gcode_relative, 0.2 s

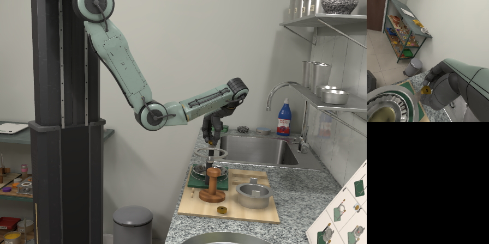R 130 512 1051, -1 0 -100, -97 25 1, 22, tips 19 34 148, 31 75 149, 8 77 149, -13 49 71. Base. Camera 1224 -585 1466, -74 63 -22, 64 77 5

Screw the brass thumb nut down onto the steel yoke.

G91 G1 X-0.7 Y1.1 Z-0.1 A-0.1 B0.0 C-16.6 S7.3
M100 (thumb) 0.4 -3.0 0.9
M100 (index) -0.3 1.8 1.1
M100 (middle) 0.3 1.3 0.2
M100 (ring) 0.0 0.8 -1.9
